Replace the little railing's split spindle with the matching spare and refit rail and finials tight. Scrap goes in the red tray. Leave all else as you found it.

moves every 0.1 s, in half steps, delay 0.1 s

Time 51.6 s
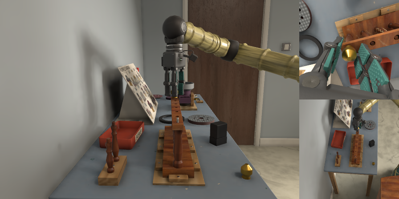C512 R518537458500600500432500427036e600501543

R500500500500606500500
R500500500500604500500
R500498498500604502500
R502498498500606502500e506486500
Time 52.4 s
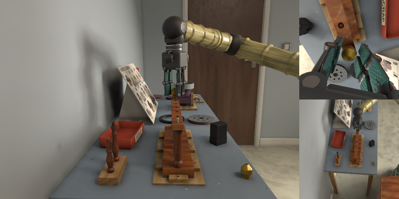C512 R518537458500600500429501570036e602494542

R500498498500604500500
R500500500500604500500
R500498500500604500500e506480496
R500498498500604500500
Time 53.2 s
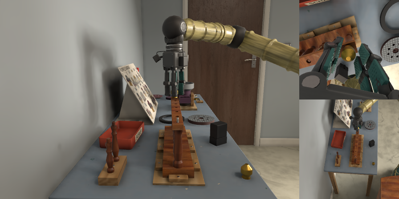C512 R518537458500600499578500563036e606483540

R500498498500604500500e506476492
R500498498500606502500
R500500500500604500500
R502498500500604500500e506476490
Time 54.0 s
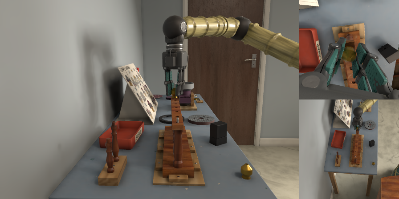C512 R518537458500600499587500451025e609475537

R500500500500500500500
hold
R500500500500500500490
hold
hold
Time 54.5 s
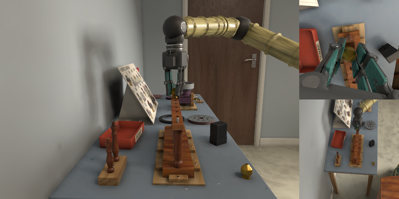C512 R518537458500600499587500451025e609475537

R500498500502456500500
R500498500502412500500
R500498500500396500500e489532512
R502498498500396500500
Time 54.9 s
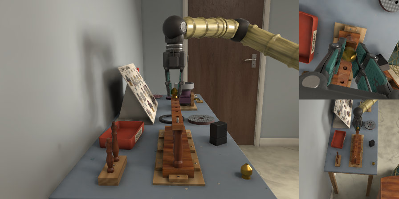C512 R518537458500600500600500491025e608477538

R502498498500394500500
R502500498500394500500
R502500498500396498500e490528508
R502500500500394498500
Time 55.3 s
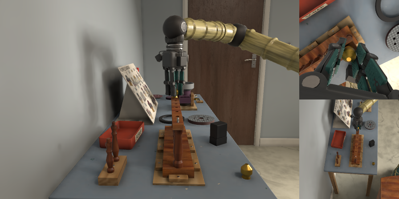C512 R518537458500600500569501572025e606484540

R502500500500394500500
R502500500502394500500e492524506
R502500500502396500500
R502500500500396498500
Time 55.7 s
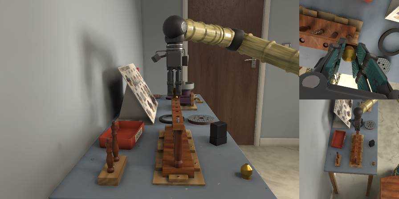C512 R518537458500600499497501600025e604489541

R502500500502394498500e492522504
R502500502502394500500
R500500502500396500500
R500500502500396500500
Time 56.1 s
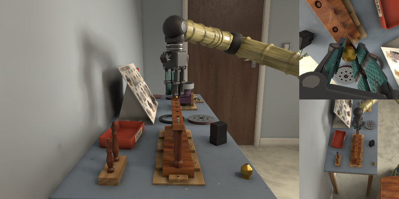C512 R518537457500600499426500567024e603493542

R500500502502396500500e492520502
R502498502502394500500
R502498502502396500500
R500498502502398500500e494518502
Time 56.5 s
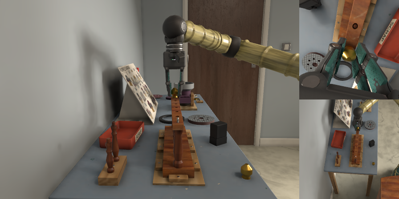C512 R518537457500600500400500494024e601497543

R500498502502398500500
R500498502500400500500
R500498502500400500500e496518504
R500498502502400500500
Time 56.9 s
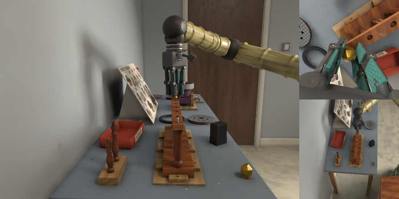C512 R519537458500600499432500427024e600501543

R500498502502400502500
R500498500500400502500e496518502
R500498500500400500500
R498500500502400500500
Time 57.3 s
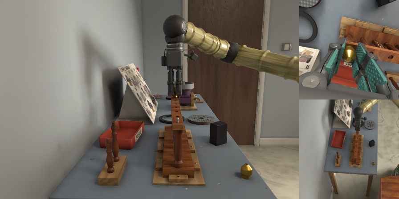C512 R519537458500600499501499400024e599505543

R500500498502400500500
R500498498500410500500e494514500
R500492500500446500500
R500490500
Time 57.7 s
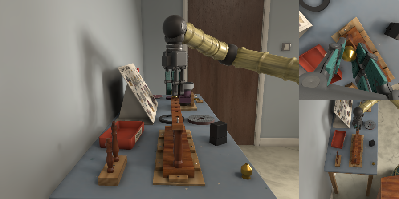C512 R518537458500600500557500418024e598507543

R500490498
hold
hold
R502496498
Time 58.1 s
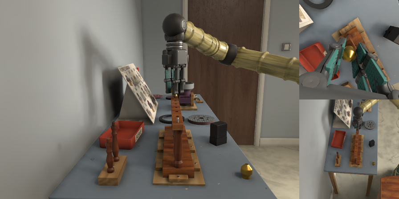C512 R518535458500600500559500420024e598506543

R508486498500508500500
R518472501500518500500
R534464502500528500500
R546466502500534500500
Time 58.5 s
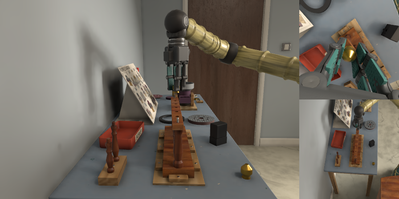C512 R521531458500600500552500414024e599505543

R548488502500536500500
R546518504500536500500
R548550504500534498500e529524529
R552570504500534498500
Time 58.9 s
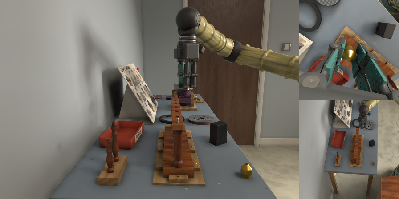C512 R532532459499600500527500404024e605503548

R554578505500536500500
R556578503498536500500
R556578503498534498500
R554580505500534498500
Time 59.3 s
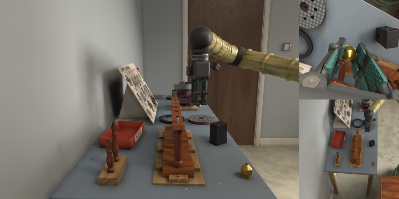C512 R544549460499600500499500400024e613510555

R554578505500534500500e533534526
R552576502498536500500e531538523
R538568502498536500500
R520558501500534498500
